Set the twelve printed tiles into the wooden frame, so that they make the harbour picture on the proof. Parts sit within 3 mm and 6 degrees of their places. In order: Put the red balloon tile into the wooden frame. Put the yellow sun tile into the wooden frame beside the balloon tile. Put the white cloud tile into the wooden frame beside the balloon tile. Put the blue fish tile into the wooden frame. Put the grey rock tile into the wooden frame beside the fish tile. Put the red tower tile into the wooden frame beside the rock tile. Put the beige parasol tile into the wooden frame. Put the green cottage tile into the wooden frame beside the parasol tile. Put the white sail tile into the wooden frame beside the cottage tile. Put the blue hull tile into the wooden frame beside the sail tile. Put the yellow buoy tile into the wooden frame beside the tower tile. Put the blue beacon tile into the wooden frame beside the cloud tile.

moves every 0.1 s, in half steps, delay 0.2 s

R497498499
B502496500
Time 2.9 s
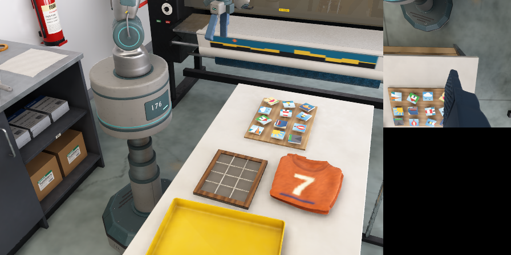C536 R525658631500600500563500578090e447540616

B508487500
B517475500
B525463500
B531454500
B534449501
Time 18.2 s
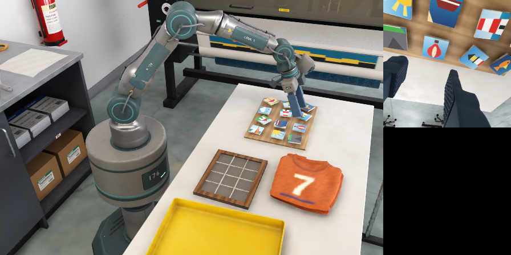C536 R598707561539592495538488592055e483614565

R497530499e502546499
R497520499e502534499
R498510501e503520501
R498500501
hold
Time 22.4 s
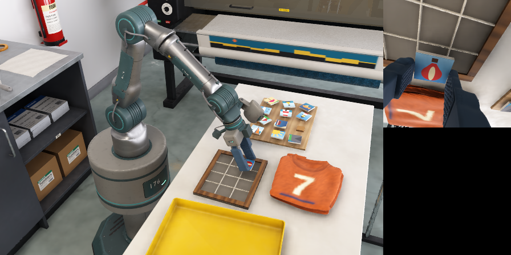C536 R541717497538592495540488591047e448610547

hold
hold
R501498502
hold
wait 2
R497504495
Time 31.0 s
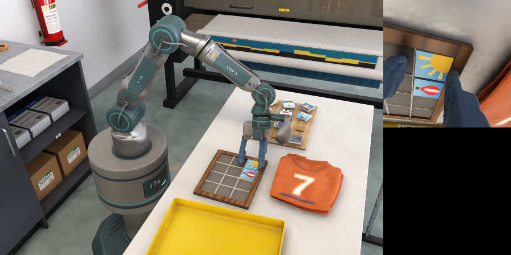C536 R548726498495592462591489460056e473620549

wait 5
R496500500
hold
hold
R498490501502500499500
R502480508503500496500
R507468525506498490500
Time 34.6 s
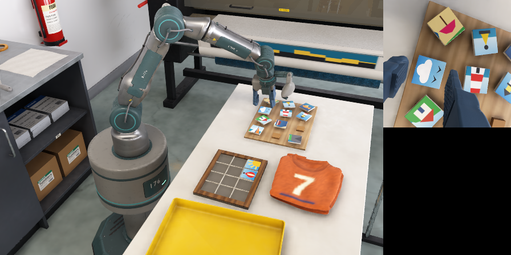C536 R574718587522595524591489461055e472618567

R501526506
R497516504
R495510504502500499489
hold
hold
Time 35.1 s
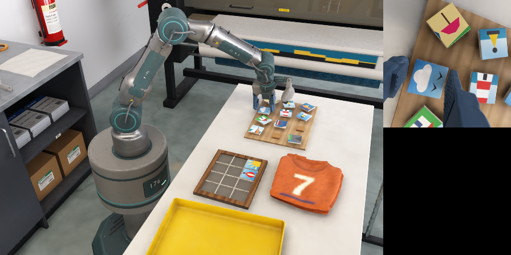C536 R574725588522595524592489461055e476620568

hold
R497496499
R496488497497498499496
R494476492496494497500
R490466478490484494500
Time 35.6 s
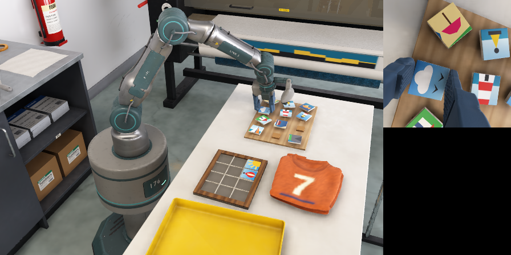C536 R574725589522594525592489461047e476620568

R484464461483472488500
R477466442475458485500
R472470431468448484500
R468476422466440485500
R469480420465438488500
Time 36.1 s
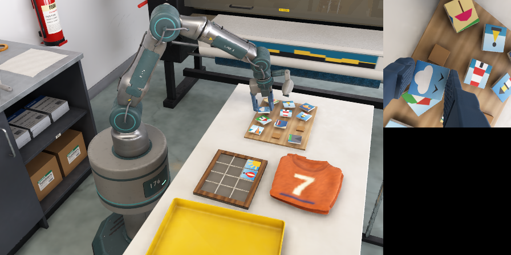C536 R571718580525595517596477486046e469617567

R467484416464436490500
R467488416463436493500
R464490415465434496500
R466492414466434498500
R464494415467436500500
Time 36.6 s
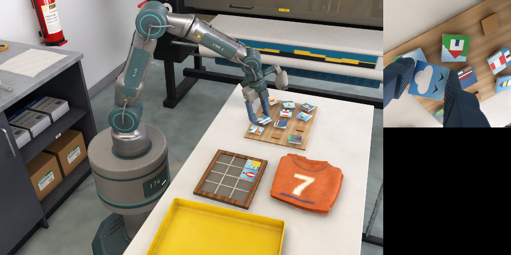C536 R563715559529596503584473546046e459612563

R464494415469436504500
R463496416468436508500
R464498413469434510500
R464500413470434512500
R464500413472436515500
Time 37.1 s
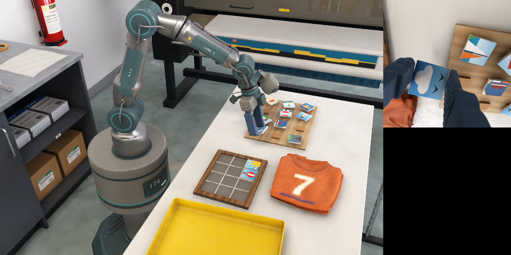C536 R554714538527596493544494589046e453610559

R463500416474436519500
R463502416474436521500
R463502416476436524500
R461504417478438528500
R462506419482438533500
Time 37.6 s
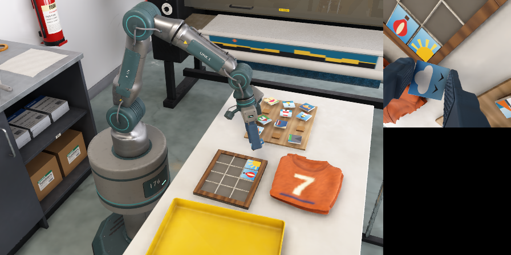C536 R546715518521597486493516598046e452610555

R462506419486438535500
R463508420489440538500
R462508423492442539500
R463510427495446540500
R465512430499450540500
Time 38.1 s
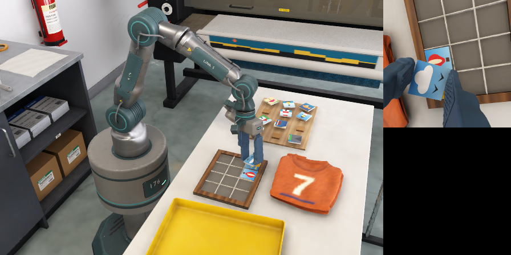C536 R537717498504598479438518576046e457613548

R470514441502458537500
R476514454501468530500
R481512469500478520500
R487510482501488513500
R494506492
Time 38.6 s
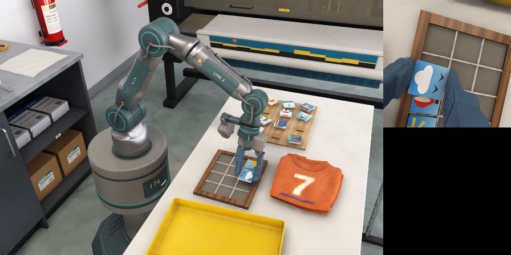C536 R529720482482596477411494545046e466618540

R497502499499498503500
hold
hold
hold
hold
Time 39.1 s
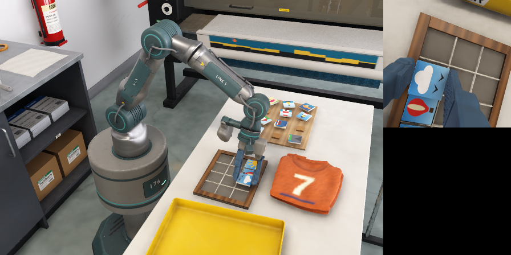C536 R527722479477594476409488539046e468620538

R497506499
R496514500
R495516498
R495512498499500498500
R497508499
R498504501500500500510
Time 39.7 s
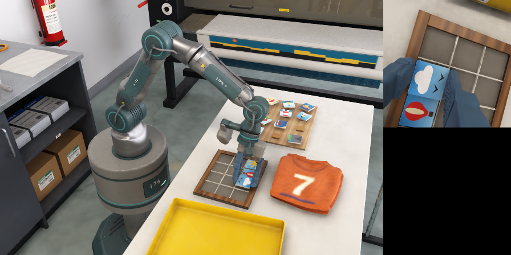C536 R527725479477594476409488540046e469620538

R498500501500500500508
hold
hold
hold
hold
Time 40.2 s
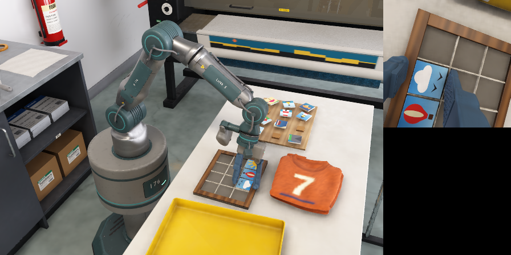C536 R527726479478594476409489540055e469620538

R499488503
R502476508500500496500
R514462524500500487500
R528456544502500477500
R548456570504502465500
R563460587505502460500
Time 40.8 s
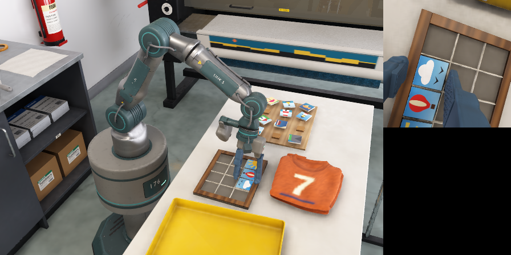C536 R529721482483596476408494540055e466619540

R574466605506502457500
R580472613510504460500
R583478620513506463500
R586482621516506468500
R584486622519506474500
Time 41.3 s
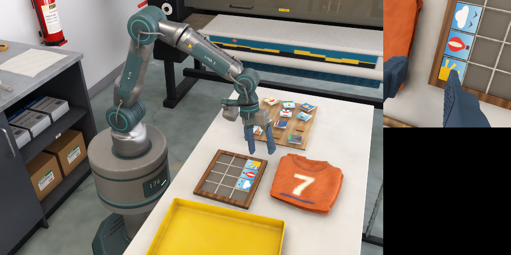C536 R546713505515597480412522543055e456612550

R584488622518506478500
R582492623519508484500
R583494625521508488500
R583498625523510492500
R580500624524510495500
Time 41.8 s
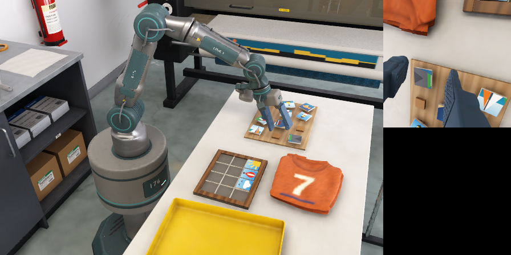C536 R568710536532594492421531552055e460613557

R580502624524512500500
R579502622525512501500
R578506623528512507500
R577510621531512510500
R572514616532512511500
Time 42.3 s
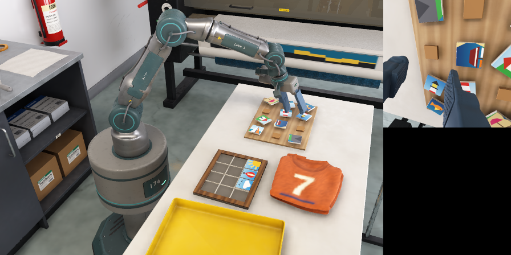C536 R589711566533594507427521565055e475620563

R565516606533512513500
R553516588528510513500
R541518569523506511500
R526516545517504508500
R515514526511502504500
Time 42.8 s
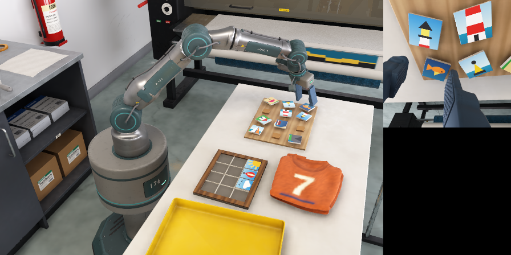C536 R605714591524594526433497574055e495636569

R505506511
hold
hold
hold
hold
R504512503500504500500
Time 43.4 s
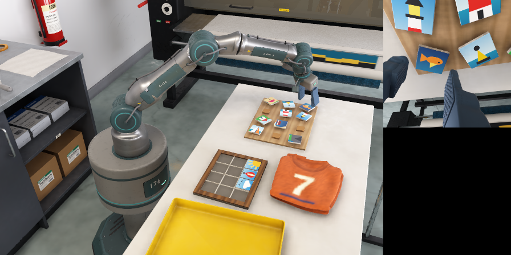C536 R609717597521592533434489575055e501643570

R510528506500508500500
R509534509
R505528506
R501516502
R502508499499500498488
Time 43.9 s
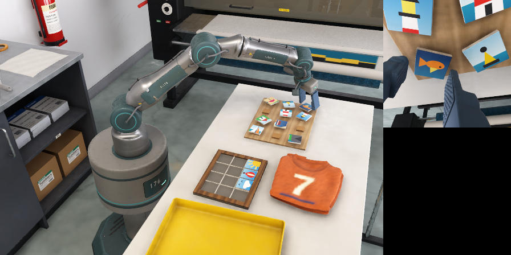C536 R611723599522592532437488577055e503645571

R501502497
hold
hold
R497496499
R495488498
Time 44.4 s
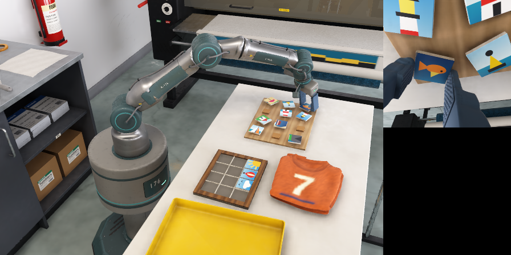C536 R612725599522592531437489577047e504646571

R491476495499502498500
R481464483498504496500
R467456467497508493500
R450458446494512492500
R435462433491516491500
R425470420489518490500
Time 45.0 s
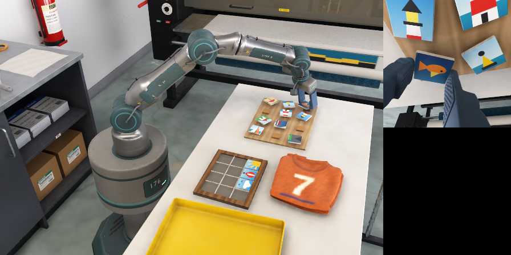C536 R609720595525592530439491579046e499640570

R417474413488520493500
R412480407489522494500
R410484403491524495500
R407488402492524497500
R405490401494526501500
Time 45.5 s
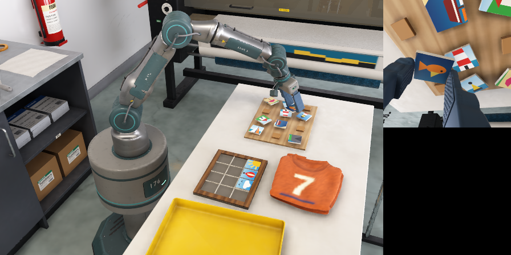C536 R590713576537591517452503588046e477621565

R404494399496526502500
R404498399497528504500
R404500399499528503500
R404500399502530504500
R404502399504530503500
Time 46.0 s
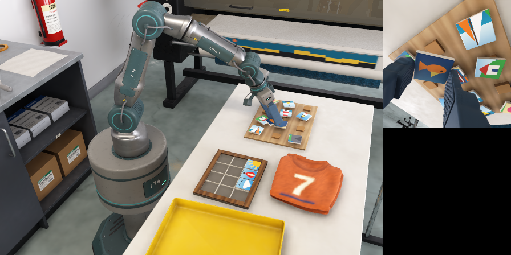C536 R569712553541591507471506595046e456611560

R403504402504532505500
R403506402504532505500
R405508401506534504500
R407510400508534503500
R409512401510536502500
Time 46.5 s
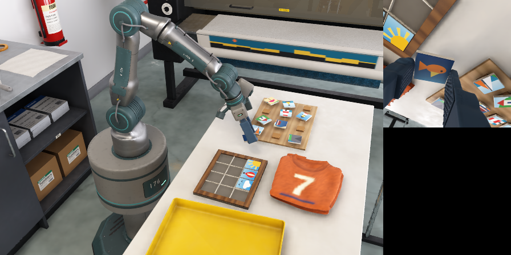C536 R542713527540592499499502600046e440607558

R412516407512536501500
R416520411512534501500
R431520424509528500500
R447520439506524499500
R468520460503516501500
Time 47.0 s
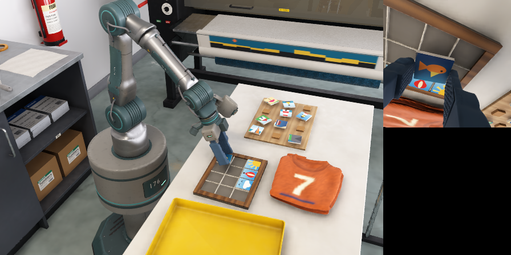C536 R520717503539592496528492596046e433606556

R484518476502508499500
R496510491500504500500
R498502496
hold
hold
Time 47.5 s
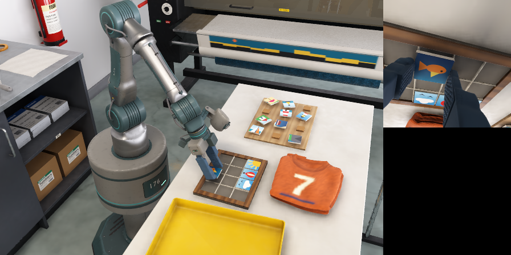C536 R512722493539592495540488591046e434607553

hold
hold
R502496504
hold
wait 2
R503508501
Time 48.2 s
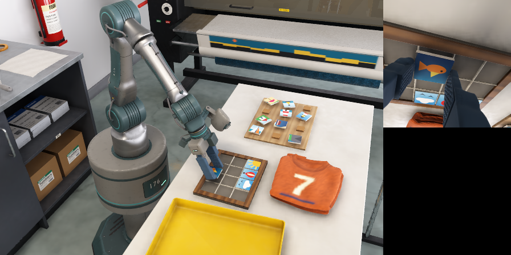C536 R512722493539592495540489591046e434607553

R506516499
R506520499
R504516500
R501508502
R501502502500500500510
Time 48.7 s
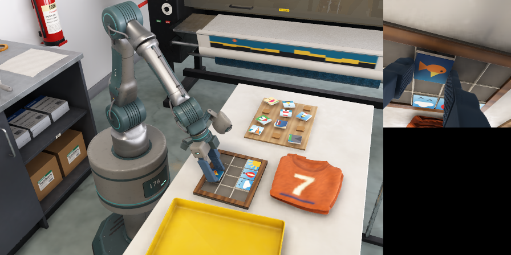C536 R514725493539592495540489591046e436607551

R498500501500500500508
hold
R498498501
hold
hold
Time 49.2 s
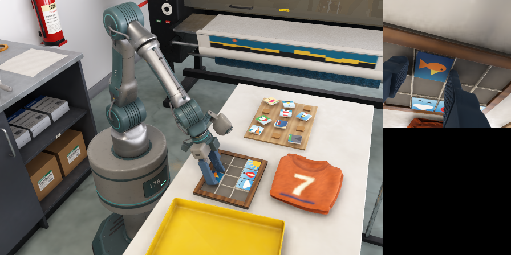C536 R514726493539592495540489591054e437608550

R501488502
R504476505
R515460513503506501500
R529450519505512502500
R552444531510522502500
R572448539514530502500
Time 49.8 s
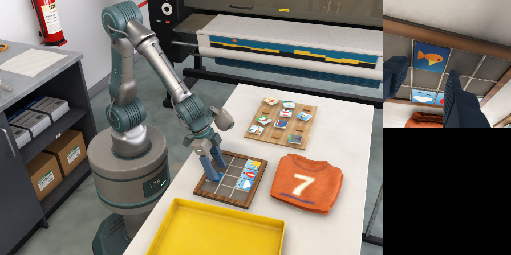C536 R515722494538592495541488590055e436607552

R588456547519538502500
R596466550521542501500
R603474553520548500500
R603478555522550499500
R607484558524552500500
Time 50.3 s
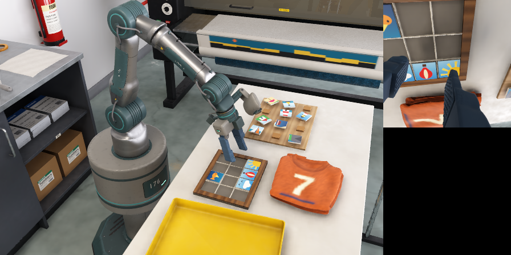C536 R537710505534594497567478571055e441608553

R609490557526552499500
R609496557529554502500
R606500556530554503500
R604506557532554507500
R602510558532554511500
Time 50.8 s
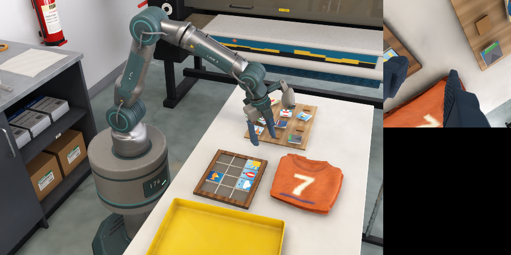C536 R564708519532595502591469527054e458613550

R594516555530550517500
R587522548526546519500
R569528538521536517500
R550530532518528514500
R529526519511516508500
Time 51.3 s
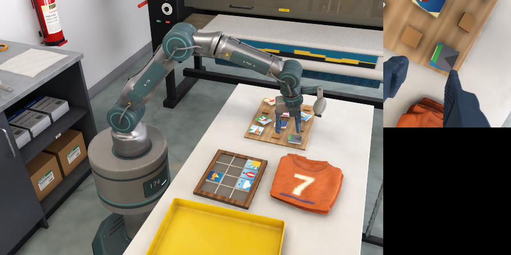C536 R589712532522597513596482479054e483627548

R514522511506508504500
R504510505
hold
R497496499499500498500
hold
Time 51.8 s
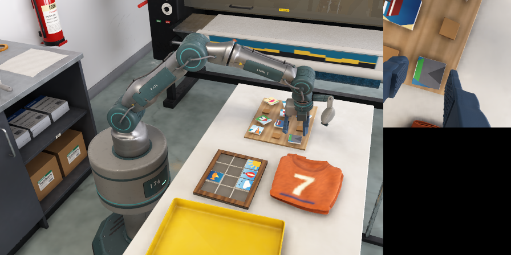C536 R595718536517597518594489468054e493636547

hold
R497510499
R496524500
R496532502
R499528503
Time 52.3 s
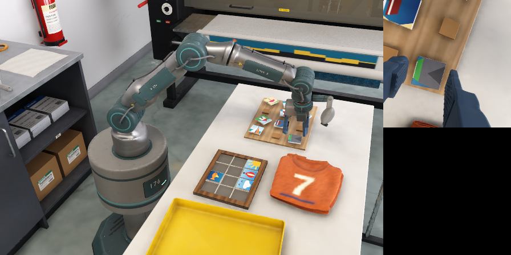C536 R595720535518597518594489468054e493636547

R499518503
R495510504500500500489
R495502503
hold
hold
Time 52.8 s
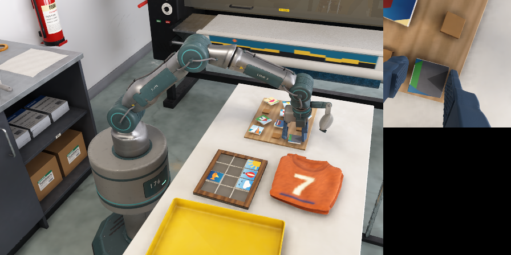C536 R595726536518597518594489468054e495637547

R497494499
R496486500
R493474499499496498496
R480456494494488496500
R464444488490480494500
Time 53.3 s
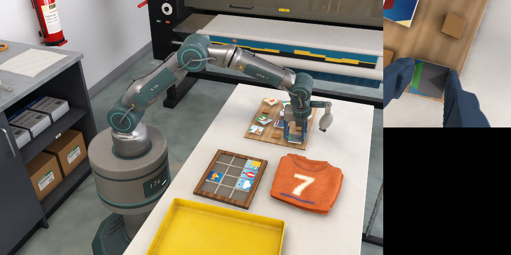C536 R595725536518597518594489468047e494637547

R440438480482466491500
R421444473477454489500
R410454467473444489500
R408464464471438489500
R410476463470436492500
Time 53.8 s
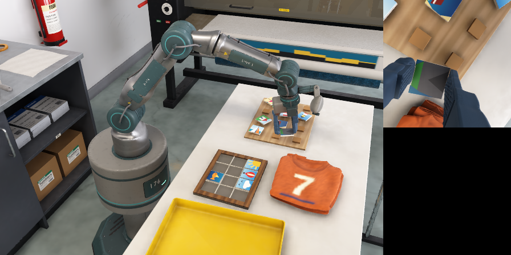C536 R584713533521597511598480492046e482625549

R413482461470436497500
R418486461471436498500
R421490460472434502500
R424494461473434504500
R427496457474434506500
